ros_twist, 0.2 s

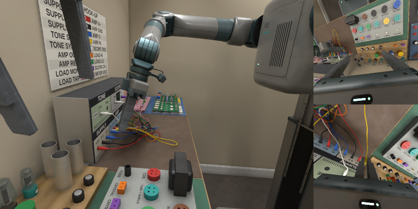R 612 97 135, 29 13 -95, -40 91 0, 11. L 616 385 314, 3 -33 -94, 9 94 -33, 128. Base. Camera 463 610 367, 6 -96 -28, -100 -8 3

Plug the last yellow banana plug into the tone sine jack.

right_twist: {linear: {x: -0.012, y: -0.097, z: 0.175}, angular: {x: 0.02, y: -0.02, z: -0.33}}
right_gripper: {position: 0.000}
left_twist: {linear: {x: 0.000, y: 0.000, z: 0.000}, angular: {x: 0.00, y: 0.00, z: 0.00}}
left_gripper: {position: 0.128}
cmd_vel: {linear: {x: 0.000, y: 0.000}, angular: {z: 0.00}}
